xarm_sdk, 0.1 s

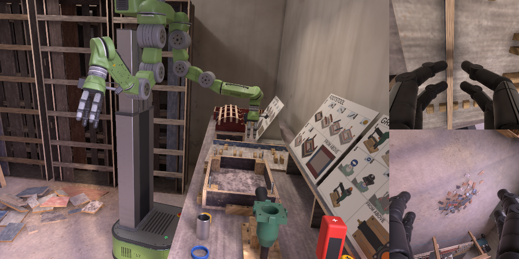R 105 -722 337, 2 -42 -91, 51 -78 37, 126, tips 18 -74 147, 18 74 147, -18 74 147, -18 -74 147. L 565 180 93, 2 -17 -98, 11 -98 17, 20, tips 19 18 147, 18 -18 146, -18 -18 146, -18 18 147. Base. Camera 690 -1458 571, -27 92 -27, 95 30 4
right.set_servo_cartesian([105.0, -722.4, 337.5, 157.5, 11.3, 28.4])
right.set_gripper_position(850)
right.move_thumb(18.4, -73.9, 146.7)
right.move_index(18.4, 73.7, 146.7)
right.move_middle(-18.4, 73.7, 146.7)
right.move_ring(-18.4, -73.7, 146.7)
left.set_servo_cartesian([565.3, 180.2, 93.2, 170.0, 0.0, 6.3])
left.set_gripper_position(132)
left.move_thumb(18.8, 17.7, 146.8)
left.move_index(18.4, -17.9, 146.4)
left.move_middle(-18.4, -17.7, 146.2)
left.move_ring(-18.4, 18.0, 146.9)
base.move(0.0, 0.0, 0.0)

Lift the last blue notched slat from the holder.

right.set_servo_cartesian([105.1, -722.5, 337.4, 157.5, 11.4, 28.4])
right.move_thumb(18.4, -73.8, 146.7)
right.move_index(18.4, 73.6, 146.7)
right.move_middle(-18.4, 73.6, 146.7)
right.move_ring(-18.4, -73.6, 146.7)
left.set_servo_cartesian([565.5, 179.9, 80.2, 170.0, 0.0, 6.5])
left.set_gripper_position(128)
left.move_index(18.4, -17.3, 145.9)
left.move_middle(-18.4, -17.1, 145.8)
left.move_ring(-18.4, 18.3, 147.0)
base.move(0.0, 0.2, 0.0)
